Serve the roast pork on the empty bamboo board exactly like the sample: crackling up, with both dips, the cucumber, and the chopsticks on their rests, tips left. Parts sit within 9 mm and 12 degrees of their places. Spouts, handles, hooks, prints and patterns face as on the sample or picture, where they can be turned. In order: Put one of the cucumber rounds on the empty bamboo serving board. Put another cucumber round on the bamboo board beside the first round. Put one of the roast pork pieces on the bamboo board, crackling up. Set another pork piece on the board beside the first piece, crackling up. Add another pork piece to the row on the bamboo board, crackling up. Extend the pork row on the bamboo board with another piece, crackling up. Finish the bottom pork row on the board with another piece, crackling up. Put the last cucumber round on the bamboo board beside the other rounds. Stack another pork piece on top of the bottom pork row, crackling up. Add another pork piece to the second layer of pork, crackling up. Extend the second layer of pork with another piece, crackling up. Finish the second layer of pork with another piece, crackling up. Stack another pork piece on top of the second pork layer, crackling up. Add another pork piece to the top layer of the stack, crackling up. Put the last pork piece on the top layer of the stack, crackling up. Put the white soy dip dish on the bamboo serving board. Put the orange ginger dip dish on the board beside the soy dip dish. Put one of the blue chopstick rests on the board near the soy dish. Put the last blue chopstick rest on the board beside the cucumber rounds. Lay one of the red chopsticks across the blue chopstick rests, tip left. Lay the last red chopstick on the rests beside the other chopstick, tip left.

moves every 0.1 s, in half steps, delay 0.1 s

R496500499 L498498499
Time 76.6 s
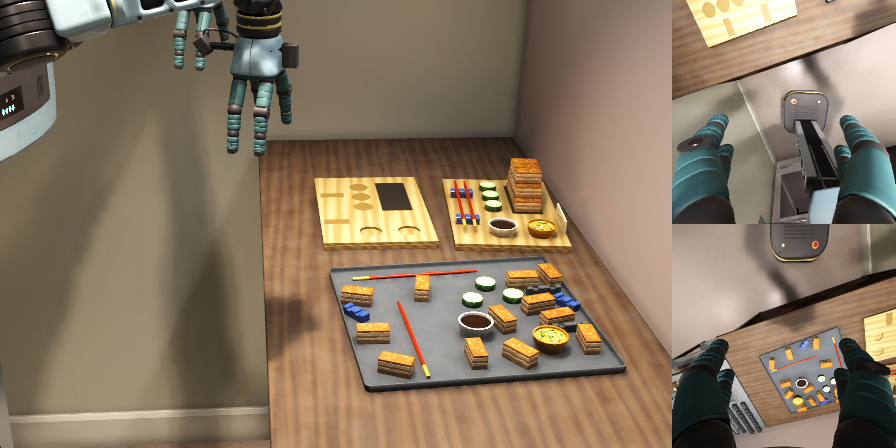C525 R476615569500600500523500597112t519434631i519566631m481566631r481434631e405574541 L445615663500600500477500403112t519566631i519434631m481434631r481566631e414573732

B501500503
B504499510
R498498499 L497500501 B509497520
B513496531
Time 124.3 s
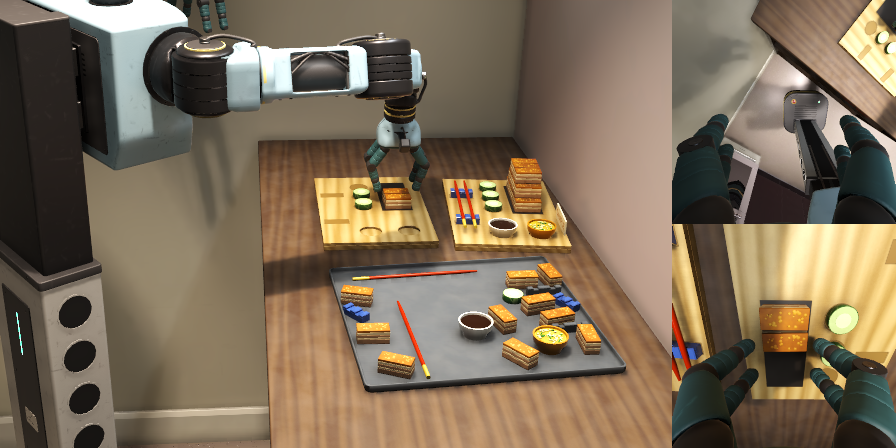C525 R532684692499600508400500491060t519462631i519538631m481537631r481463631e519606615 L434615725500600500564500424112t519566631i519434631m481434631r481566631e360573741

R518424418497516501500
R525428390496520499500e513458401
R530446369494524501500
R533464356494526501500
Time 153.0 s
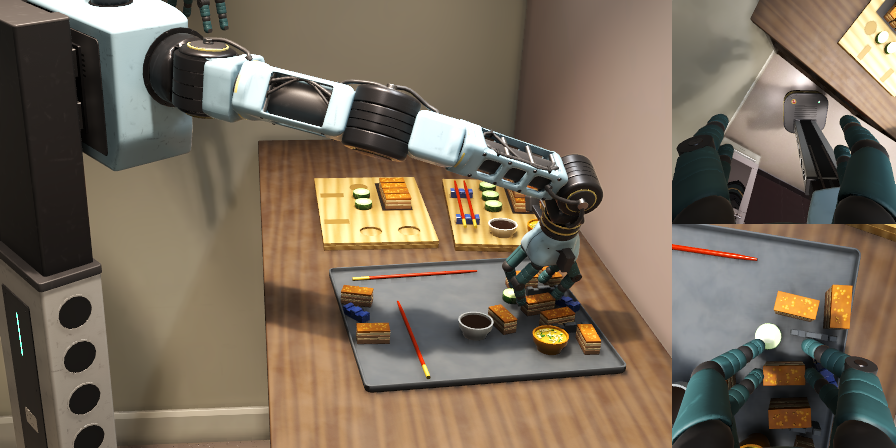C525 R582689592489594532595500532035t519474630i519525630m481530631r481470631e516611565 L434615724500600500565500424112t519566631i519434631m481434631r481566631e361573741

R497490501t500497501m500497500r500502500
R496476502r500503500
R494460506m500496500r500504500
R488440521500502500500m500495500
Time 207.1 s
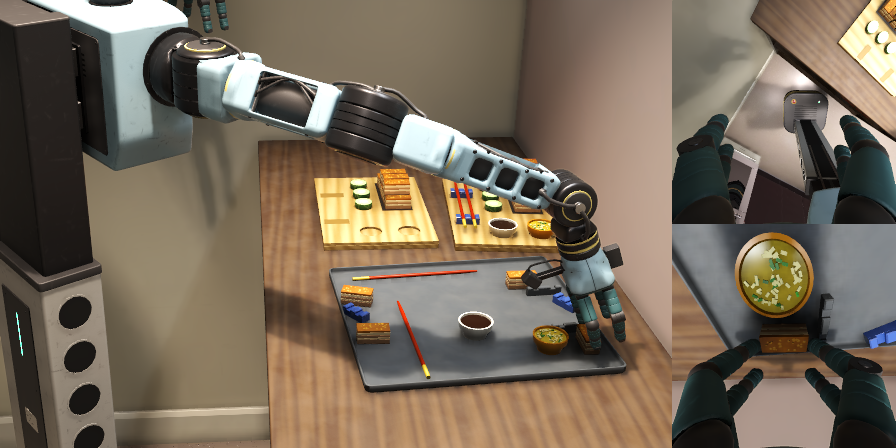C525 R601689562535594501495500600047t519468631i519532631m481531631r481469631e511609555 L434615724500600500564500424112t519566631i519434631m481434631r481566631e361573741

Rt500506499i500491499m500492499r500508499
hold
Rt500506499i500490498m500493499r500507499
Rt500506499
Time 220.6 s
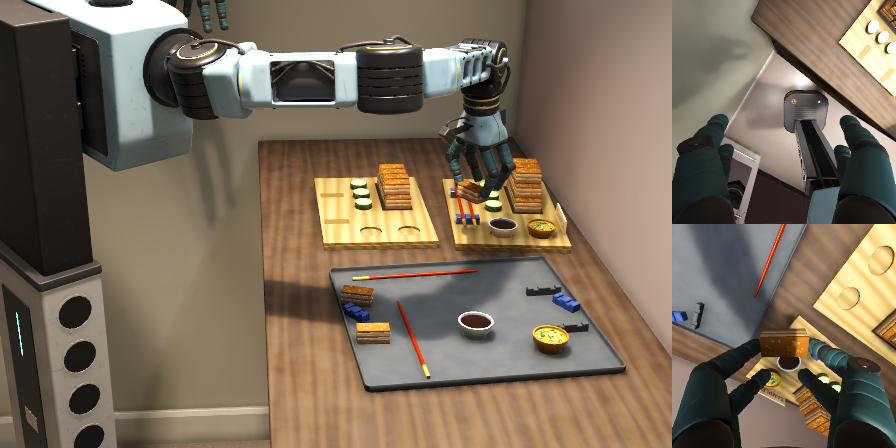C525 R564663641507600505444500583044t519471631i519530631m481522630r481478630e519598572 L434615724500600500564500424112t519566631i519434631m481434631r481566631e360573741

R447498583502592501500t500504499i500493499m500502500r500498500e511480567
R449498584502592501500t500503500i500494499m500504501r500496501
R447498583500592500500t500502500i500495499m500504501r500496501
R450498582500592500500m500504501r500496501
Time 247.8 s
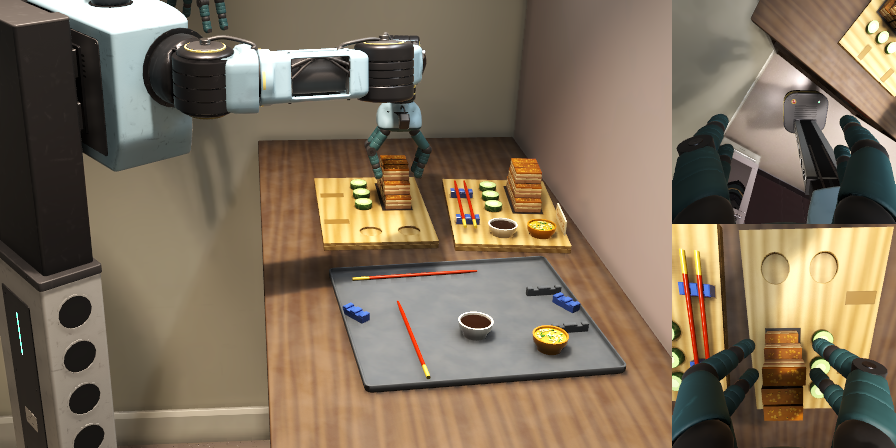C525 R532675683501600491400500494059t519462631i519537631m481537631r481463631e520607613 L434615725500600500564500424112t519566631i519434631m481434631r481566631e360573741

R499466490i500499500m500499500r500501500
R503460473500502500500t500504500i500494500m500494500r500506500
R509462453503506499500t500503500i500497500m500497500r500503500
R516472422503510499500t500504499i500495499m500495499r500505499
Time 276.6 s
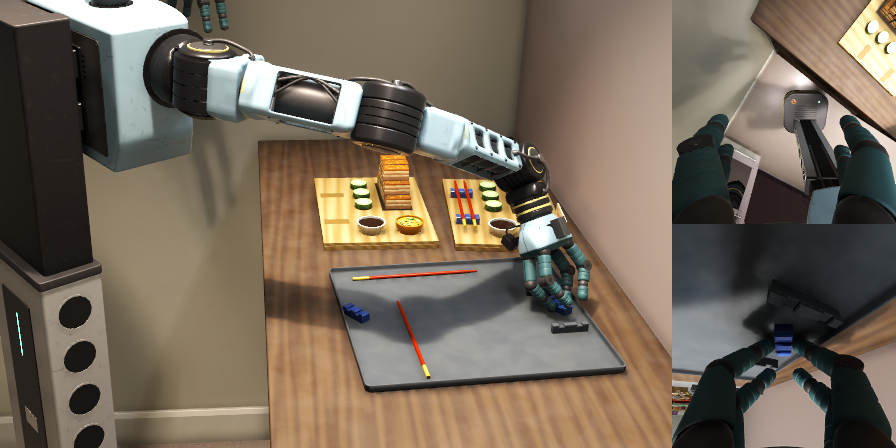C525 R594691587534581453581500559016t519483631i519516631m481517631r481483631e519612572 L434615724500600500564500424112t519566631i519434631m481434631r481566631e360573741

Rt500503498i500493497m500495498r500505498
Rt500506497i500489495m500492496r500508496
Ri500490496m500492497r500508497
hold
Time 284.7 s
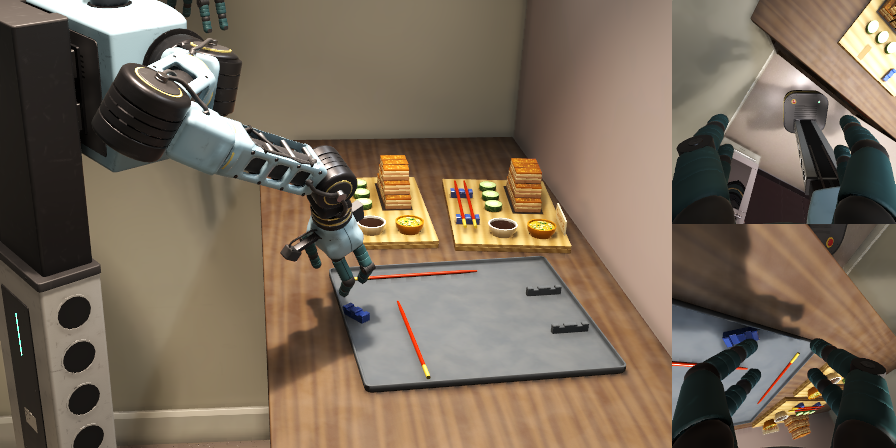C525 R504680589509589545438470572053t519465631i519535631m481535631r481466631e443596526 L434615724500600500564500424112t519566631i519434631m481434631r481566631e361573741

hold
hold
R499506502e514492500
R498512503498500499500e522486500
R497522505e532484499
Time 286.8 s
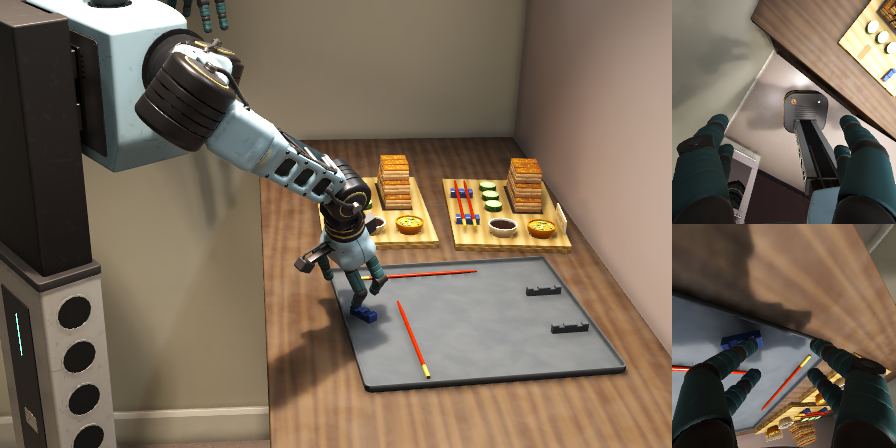C525 R509685590509590544438471573053t519465631i519535631m481535631r481466631e457592525 L434615724500600500565500424112t519566631i519434631m481434631r481566631e361573741

R498472499
R498478499
R498486499
R499492502500500500500
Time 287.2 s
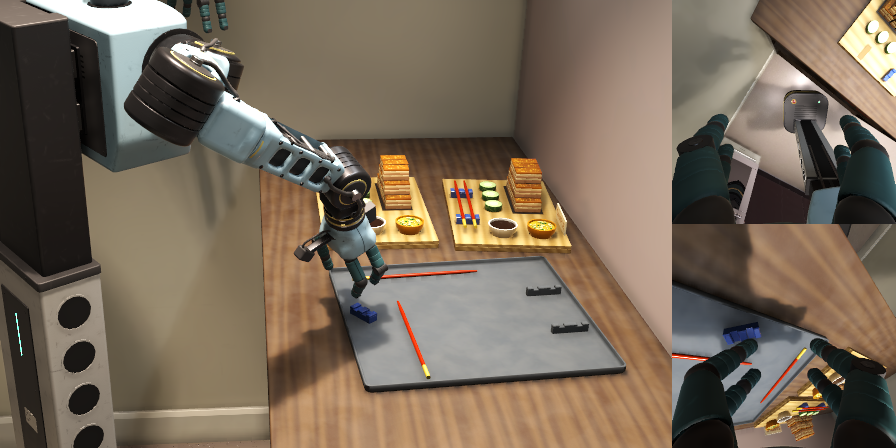C525 R509681590509590543438471573053t519465631i519535631m481535631r481466631e453591526 L434615724500600500564500424112t519566631i519434631m481434631r481566631e361573741

hold
hold
hold
R498500499497500501500
R499500497496500502500
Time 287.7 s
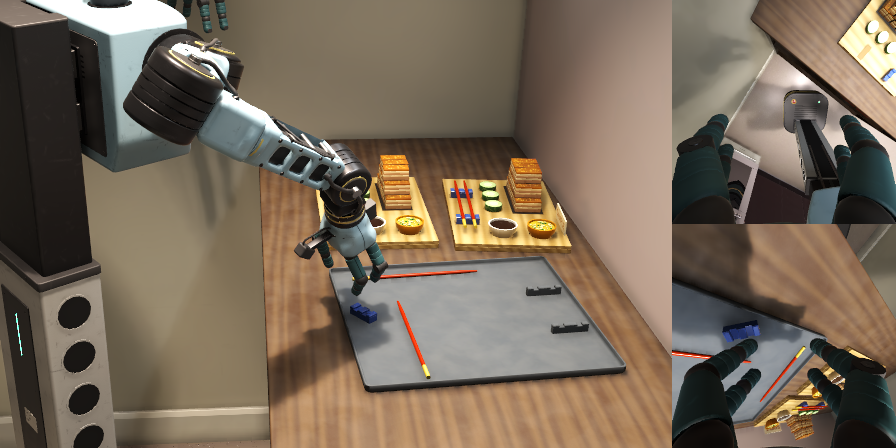C525 R509680590509590543438471573053t519465631i519535631m481535631r481466631e453590526 L434615724500600500564500424112t519566631i519434631m481434631r481566631e361573741

R500498493491500506500
R502498489483498511500
R503498485474498514500
R504498483466496518500e559498506
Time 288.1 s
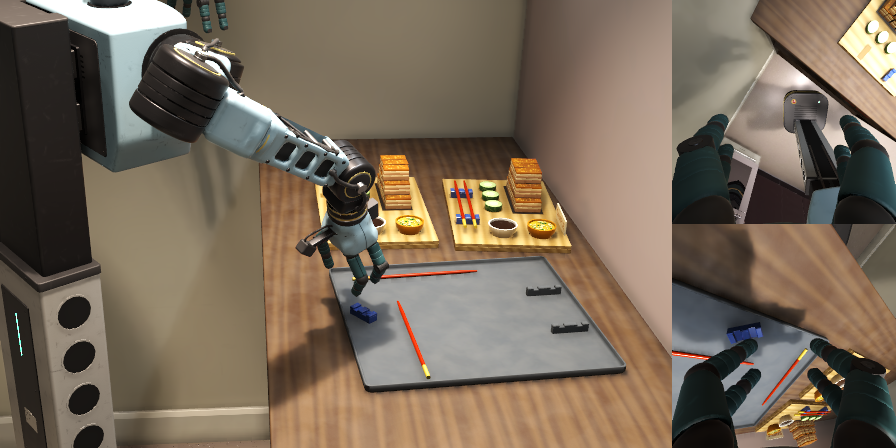C525 R509680589506592539439473574053t519465631i519535631m481535631r481466631e456589526 L434615724500600500564500424112t519566631i519434631m481434631r481566631e361573741

R505498482462496521500
R506498480460494521500t500501500i500499500m500499500r500501500
R506500480458494523500t500504500i500493500m500494500r500506500
R505500482458492523500t500501500i500499500m500499500r500501500
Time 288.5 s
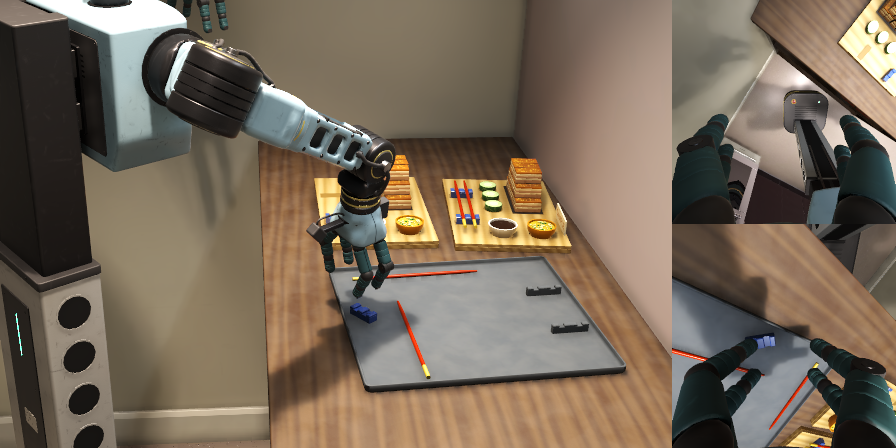C525 R510680585494598517439482577053t519465631i519535631m481535631r481466631e467589527 L434615724500600500564500424112t519566631i519434631m481434631r481566631e361573741

R505504482460490521500t500504500i500494500m500494500r500506500
R505506482461490519500t500499500i500501500m500501500r500499500
R504510483466490516500
R502512487472492513500t500499500
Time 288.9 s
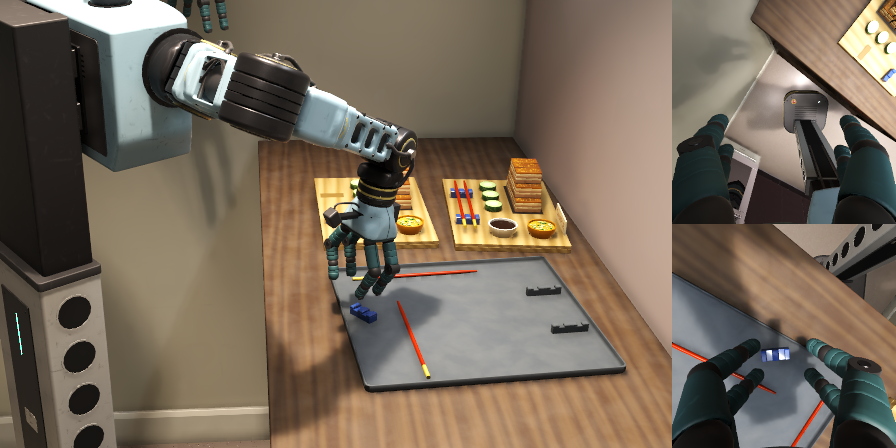C525 R511681581480598492437493577046t519468631i519530631m481531631r481470631e481592531 L434615724500600500564500424112t519566631i519434631m481434631r481566631e361573741

R499510490480494508500i500502500r500498500
R499508494
R497504498494498501500
hold
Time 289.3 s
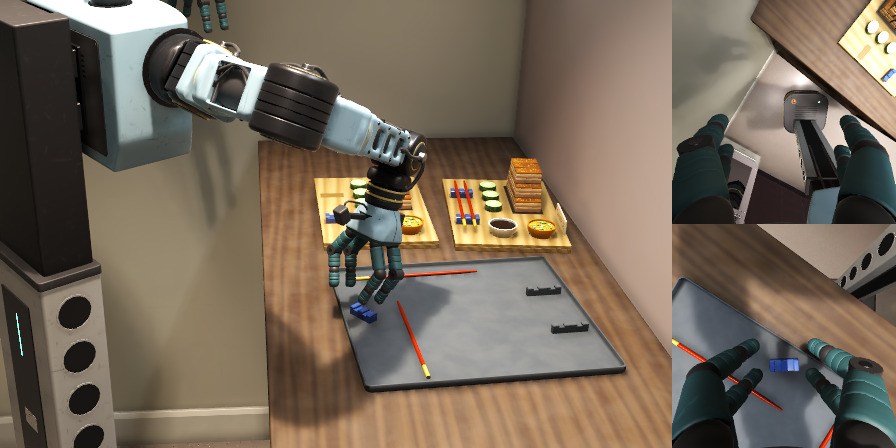C525 R511683579474594478434500575049t519467631i519532631m481532631r481468631e488596534 L434615724500600500564500424112t519566631i519434631m481434631r481566631e361573741

hold
hold
R498508499
R498516499502498501500
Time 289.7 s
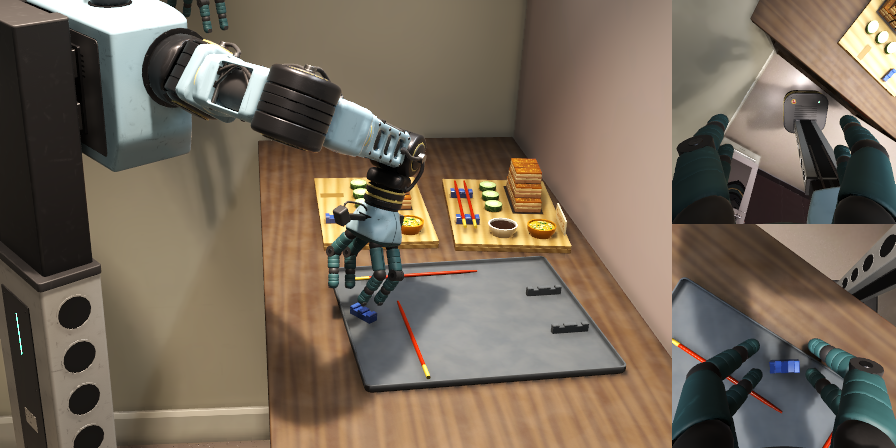C525 R511683579475594477434500575049t519467631i519533631m481532631r481467631e489596534 L434615724500600500565500424112t519566631i519434631m481434631r481566631e361573741

R497528501
R497532501
R497532501501498498500
R498528499t500505500i500495500m500495500r500505500
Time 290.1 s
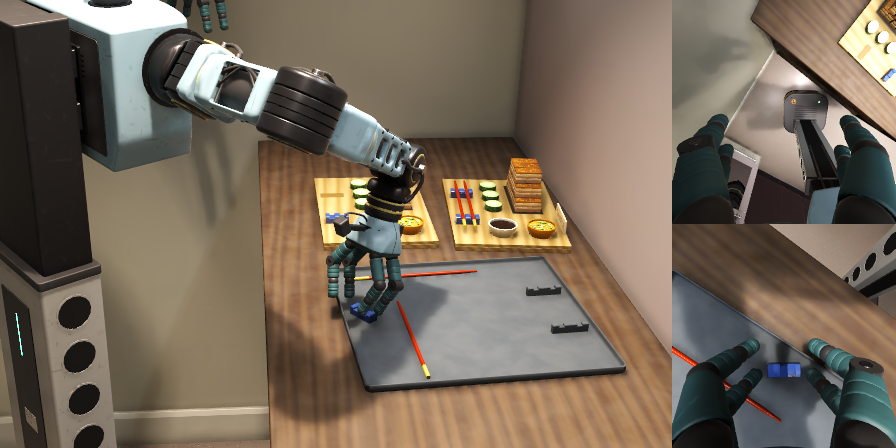C525 R511688579474594477433499574049t519467631i519533631m481532631r481467631e490598535 L434615724500600500565500424112t519566631i519434631m481434631r481566631e361573741

R498518499
R497510501t500505500i500495500
Rt500501500i500499500m500499500r500501500
Rt500503499i500495499m500494499r500506499
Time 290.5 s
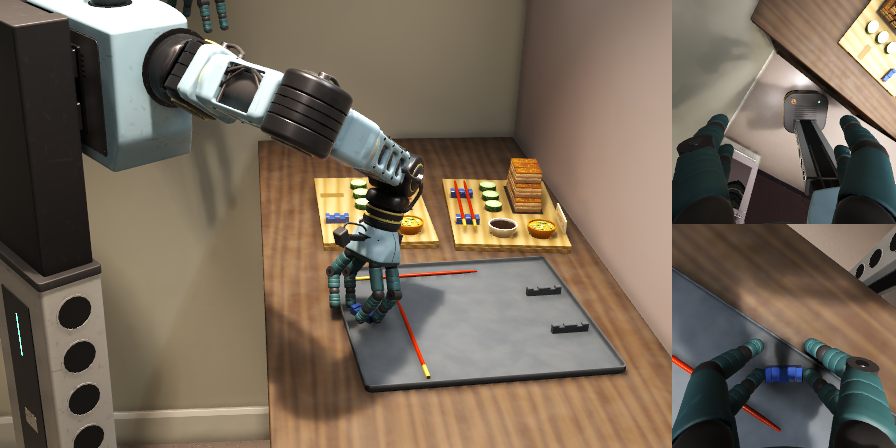C525 R511692579475594477432500574040t519472631i519529631m481529631r481471631e492599536 L434615724500600500564500424112t519566631i519434631m481434631r481566631e361573741

Rt500506499i500491498m500490498r500510498
Ri500491498r500510498
Rt500505499i500492498m500490498r500511498
R498498499t500498501i500504501m500498500r500502500
R498494499r500503500
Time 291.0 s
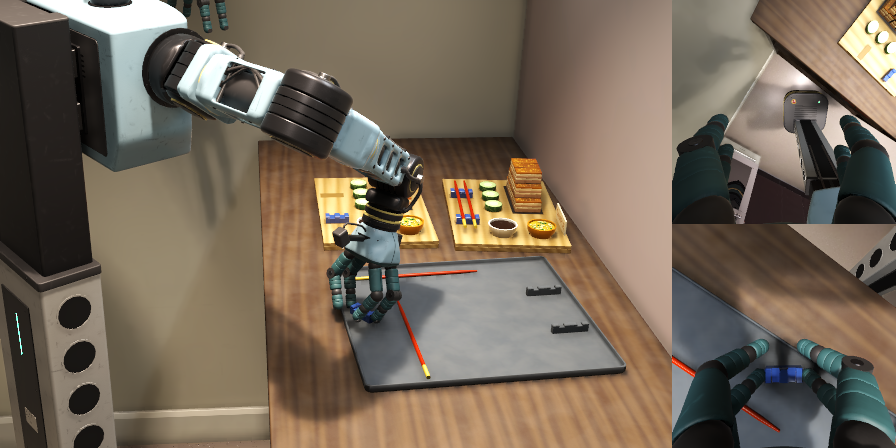C525 R511692579475594477432500574026t519478630i519520629m481527631r481472631e492599536 L434615724500600500565500424112t519566631i519434631m481434631r481566631e361573741

R498490499t500496501i500506502
R499476502m500497500r500504500
R497462508m500496500r500505500
R497448527500494500500
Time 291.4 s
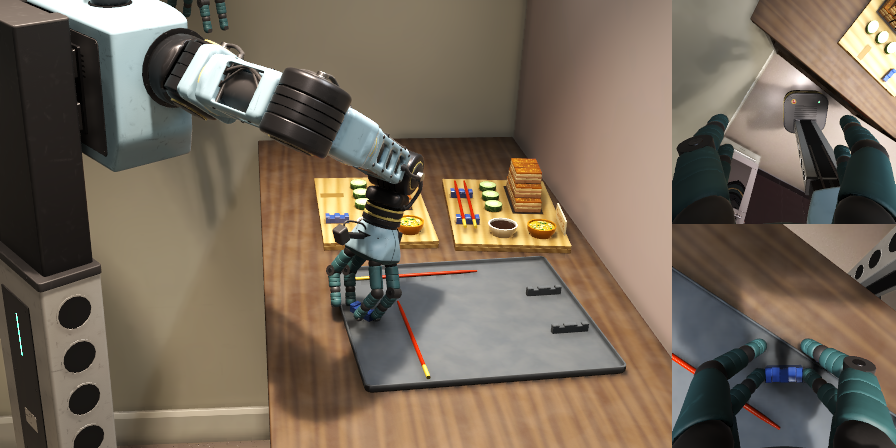C525 R511690579475594477432500574035t519474631i519525631m481528631r481472631e491598536 L434615724500600500564500424112t519566631i519434631m481434631r481566631e361573741

R493444550500488500500m500495500r500505500
R490452587500480500500m500494499r500506499
R489464618500474500500
R486480640499468502500m500494499
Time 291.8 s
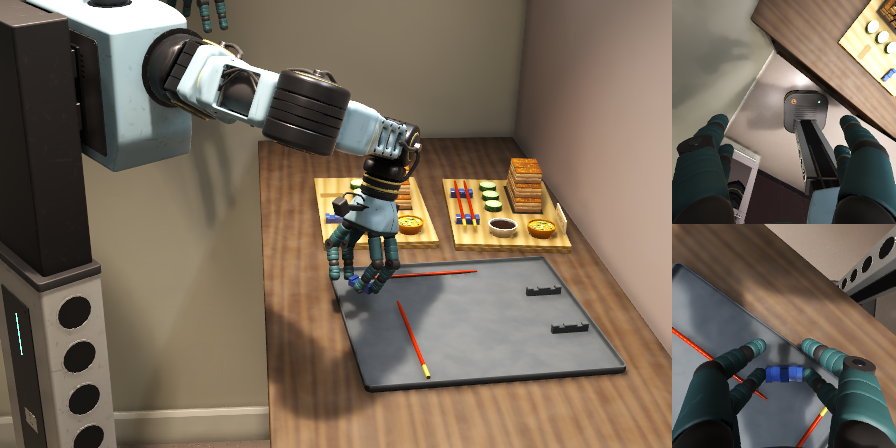C525 R510681587477594476428500569036t519474631i519526631m481528632r481472632e493599537 L434615724500600500564500424112t519566631i519434631m481434631r481566631e361573741

R486492651499466502500m500493499r500507499
R483498655500464500500e592584629
R483498655503464499500m500492498r500507498
R483498655503464499500r500508498
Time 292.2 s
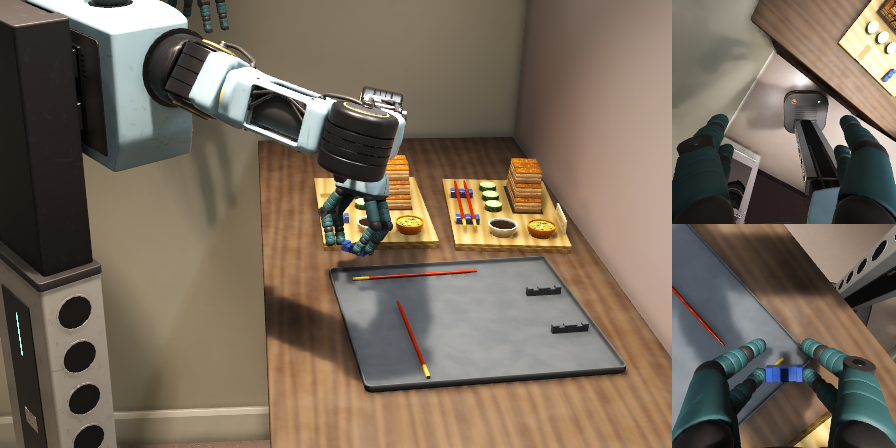C525 R509679613481594470415500553036t519474631i519526631m481528632r481472632e510615554 L434615724500600500564500424112t519566631i519434631m481434631r481566631e361573741

R482498654503464499500
R482500654501464498500m500492498e533516666
R483500655501464498500m500491498r500509498e521486670
R485500656501464498500e507464670
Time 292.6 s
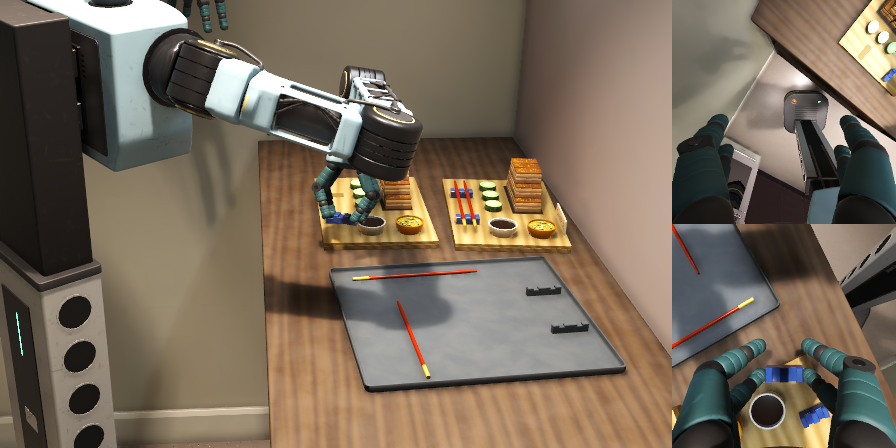C525 R506678641488594467405499533036t519474631i519526631m481528631r481472632e520624583 L434615724500600500564500424112t519566631i519434631m481434631r481566631e361573741

R486500654503464499500e487472664
R487502650503464499500m500490498r500510497e467484654
R486506644503466499500e451494643
R489510625503470499500
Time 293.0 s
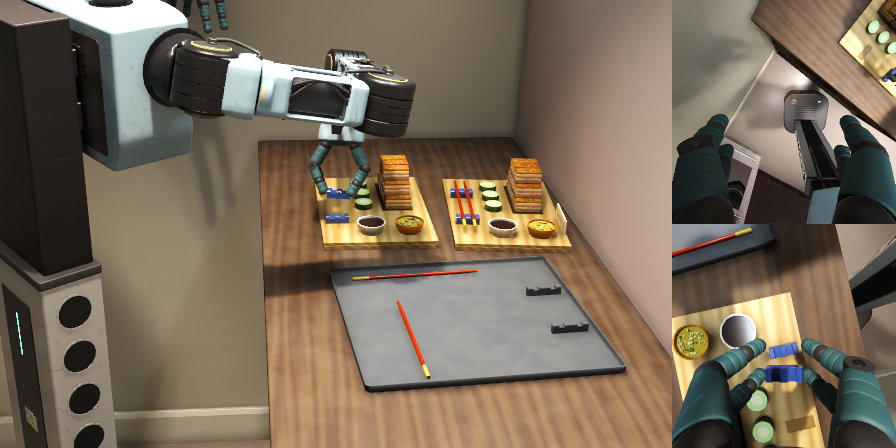C525 R504679669496593465401500511036t519474631i519526631m481528631r481472631e518619613 L434615725500600500564500424112t519566631i519434631m481434631r481566631e361573741

R491512600504476498500m500489497r500510497
R496512564504484498500r500511497
R498508535504490498500
Rm500488497
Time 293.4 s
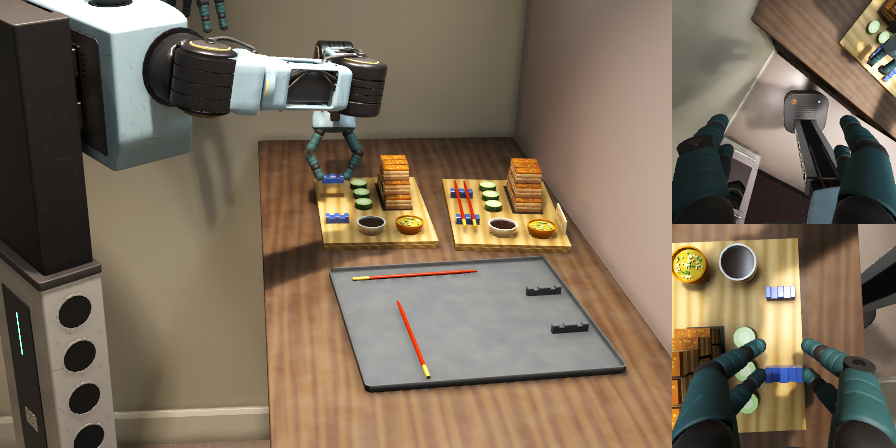C525 R502680688501593464400500495036t519474631i519526631m481527631r481472631e509619632 L434615725500600500564500424112t519566631i519434631m481434631r481566631e360573741

R503502502503498499500r500512498
hold
hold
Rm500487497r500513497
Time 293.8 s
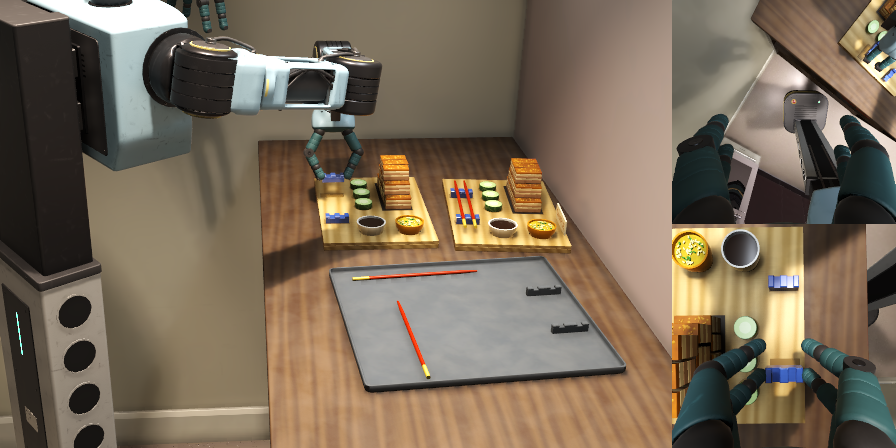C525 R502681690503594465400500493036t519474631i519526631m481527631r481472631e508619634 L434615725500600500564500424112t519566631i519434631m481434631r481566631e360573741

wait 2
R501498496r500514497
Rm500486497
R501500496
R501500496r500514497
Rm500485497
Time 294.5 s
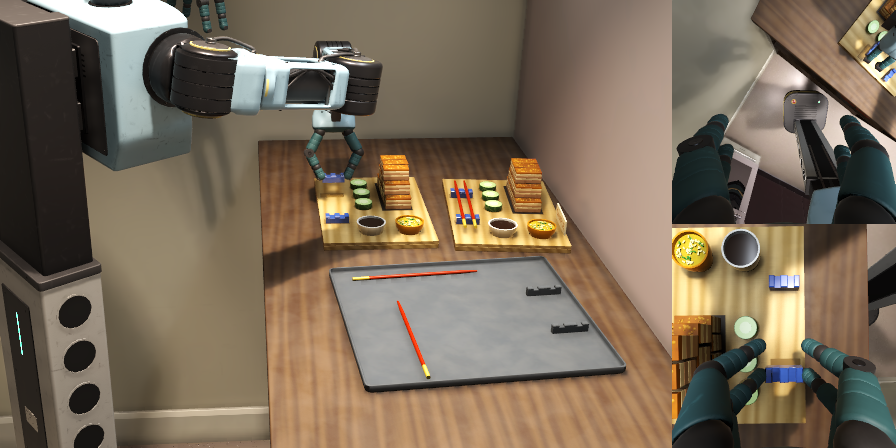C525 R502681690503594466400500493036t519474631i519526631m481527631r481473631e508619633 L434615725500600500565500424112t519566631i519434631m481434631r481566631e360573741

Rr500515497
Rm500485496
R499504497r500516496
R497516498
R497528498m500485496
R497536498m500484496
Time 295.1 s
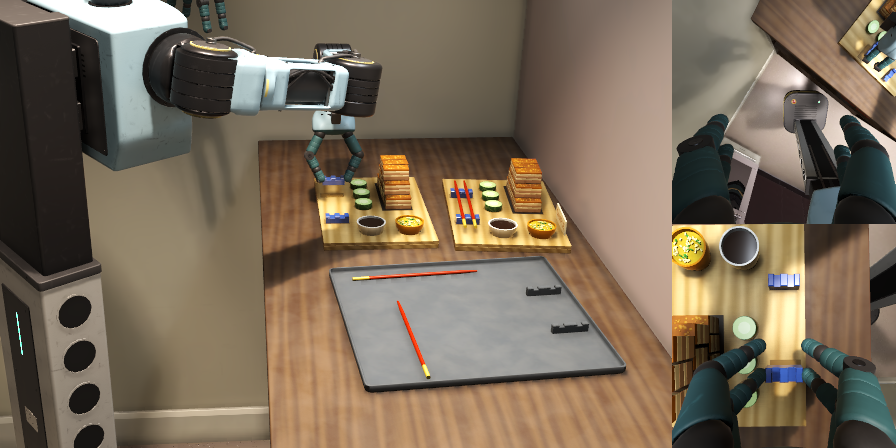C525 R502683690502594466400500493036t519474631i519526631m481527631r481473632e508620633 L434615725500600500564500424112t519566631i519434631m481434631r481566631e360573741

R498532496r500517495
R498524496
R499512497t500493500i500507500m500491497r500509497
Rm500493497r500508497
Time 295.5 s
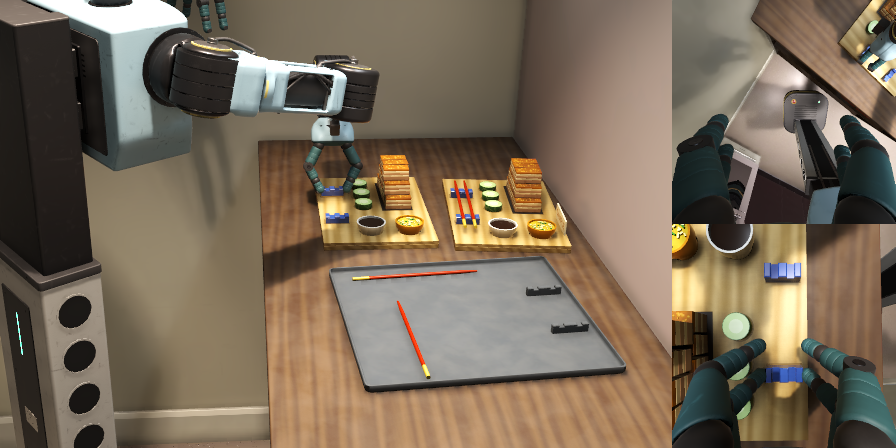C525 R502688690503594465400500493036t519474631i519526631m481527631r481473631e507622634 L434615725500600500564500424112t519566631i519434631m481434631r481566631e360573741

Rm500494497r500507497
Rr500506497
Rm500495498r500505498
Rm500496499r500504499
Rm500497499r500503499
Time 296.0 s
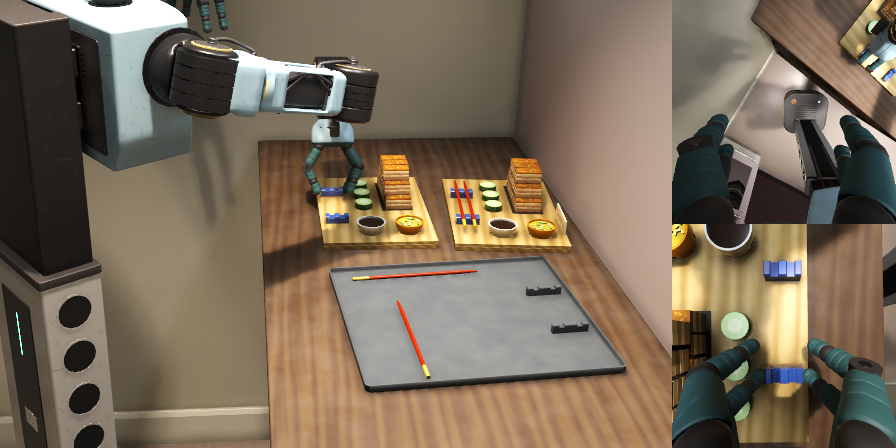C525 R502689690503594466400500493049t519467631i519532631m481528630r481472630e506623634 L434615725500600500564500424112t519566631i519434631m481434631r481566631e360573741

hold
Rm500498500r500502500
Rm500499500r500501500
Rm500500501r500500501
Rm500500501r500499501
Rm500501501r500499501
R499496497m500501500r500499500
R499488497m500503500r500497500
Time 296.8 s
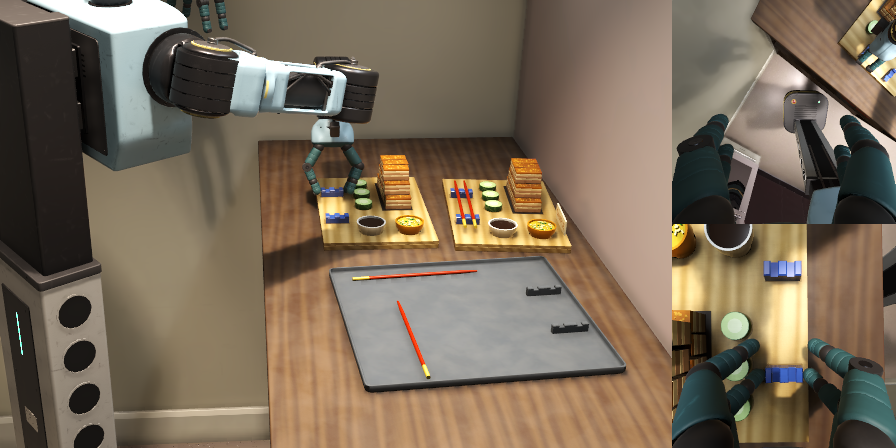C525 R502689690503594466400500493049t519467631i519532631m481530631r481470631e506623634 L434615725500600500564500424112t519566631i519434631m481434631r481566631e360573741

R499478497
R499470497
R499466497
R501468496m500501500
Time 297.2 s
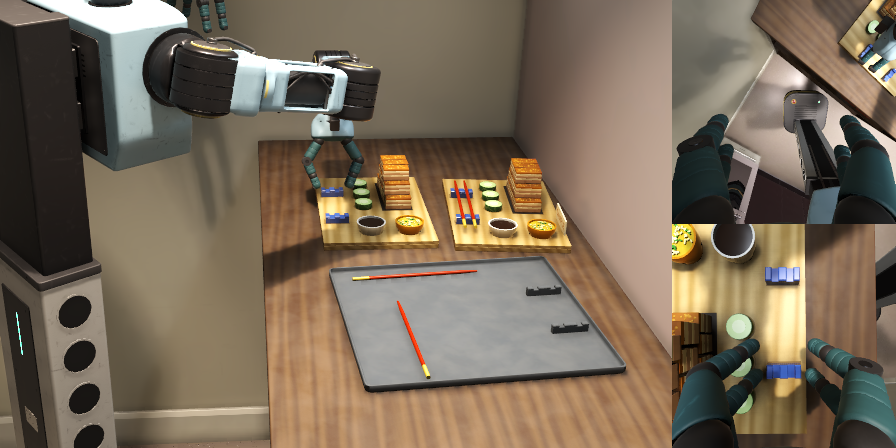C525 R502685690503594466400500493049t519467631i519532631m481532631r481468631e507622634 L434615725500600500564500424112t519566631i519434631m481434631r481566631e360573741

R499478497
R499488497
hold
hold
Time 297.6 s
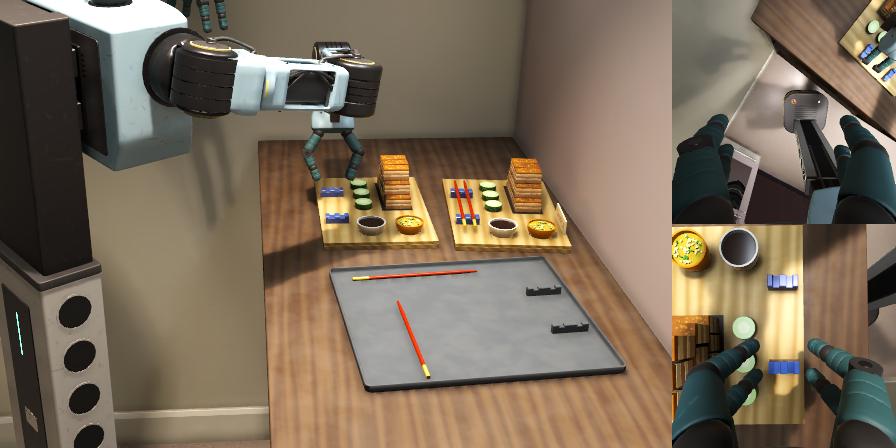C525 R502681690503594466400500493049t519467631i519532631m481532631r481468631e508620633 L434615725500600500565500424112t519566631i519434631m481434631r481566631e360573741

hold
Rt500498501i500502501m500502501r500498501
Rt500490502i500510502m500510502r500490502
Rt500481502i500522502m500522502r500478502
Rt500474500i500529500m500528500r500472500
Rt500476498i500525498m500525498r500474498
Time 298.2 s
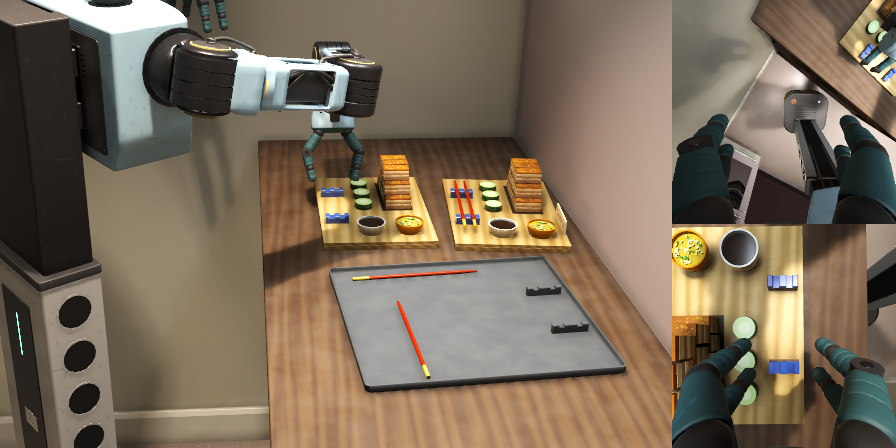C525 R502681690503594466400500493075t519454633i519545633m481545633r481455633e508620633 L434615725500600500564500424112t519566631i519434631m481434631r481566631e360573741

Rm500516498
Ri500508498
hold
Rr500499500
